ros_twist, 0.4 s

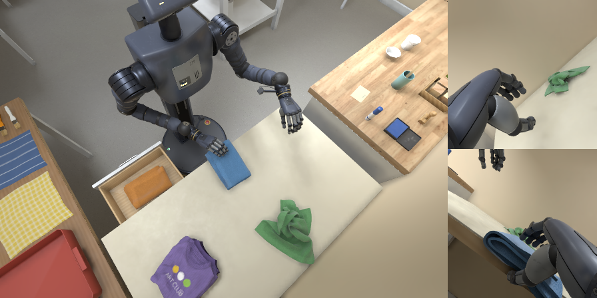R 364 -20 815, 75 24 -61, 58 18 79, 62, tips 15 7 125, 21 84 125, 4 84 125, -12 85 121, -27 82 111. L 521 235 986, 58 -27 -77, -70 33 -64, 46, tips 15 -16 124, 21 -77 125, 4 -78 125, -12 -78 122, -28 -80 109. Base. Camera 683 -291 1839, -29 26 -92, 63 77 2

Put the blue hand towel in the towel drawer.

right_twist: {linear: {x: -0.009, y: -0.002, z: 0.011}, angular: {x: 0.00, y: 0.00, z: 0.00}}
right_gripper: {position: 0.049}
right_thumb: {thumb_x: 0.000, thumb_y: 0.013, thumb_z: 0.000}
right_index: {index_x: 0.000, index_y: -0.016, index_z: 0.000}
right_middle: {middle_x: 0.000, middle_y: -0.017, middle_z: 0.000}
right_ring: {ring_x: 0.000, ring_y: -0.016, ring_z: 0.000}
right_little: {little_x: 0.000, little_y: 0.013, little_z: -0.001}
left_twist: {linear: {x: 0.000, y: 0.000, z: 0.000}, angular: {x: 0.00, y: 0.00, z: 0.00}}
left_gripper: {position: 0.046}
left_thumb: {thumb_x: 0.000, thumb_y: 0.000, thumb_z: 0.000}
left_index: {index_x: 0.000, index_y: 0.000, index_z: 0.000}
left_middle: {middle_x: 0.000, middle_y: 0.000, middle_z: 0.000}
left_ring: {ring_x: 0.000, ring_y: 0.000, ring_z: 0.000}
left_little: {little_x: 0.000, little_y: 0.000, little_z: 0.000}
cmd_vel: {linear: {x: 0.000, y: 0.000}, angular: {z: 0.000}}
